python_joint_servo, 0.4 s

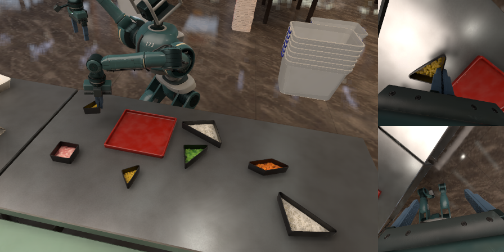R joints 151 36 -118 96 -43 99 -128, 378 -176 255, 0 0 -100, 0 -100 0, 110. L joints 128 37 -125 91 -60 78 -78, 501 208 89, 5 -4 -100, -86 51 -6, 2. Torso joints 255. Base. Camera 892 1172 837, -54 -54 -65, -75 66 7
right.servo_j([2.632, 0.634, -2.052, 1.683, -0.746, 1.724, -2.239])
right.gripper.move(0.110)
left.servo_j([2.241, 0.649, -2.177, 1.587, -1.056, 1.364, -1.365])
left.gripper.move(0.002)
torso.move(0.255)
base.move(0.000, 0.000, 0.000)

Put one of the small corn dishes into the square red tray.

right.servo_j([2.632, 0.634, -2.052, 1.683, -0.747, 1.723, -2.239])
left.servo_j([2.362, 1.003, -2.169, 1.967, -1.201, 1.467, -0.962])
left.gripper.move(0.000)
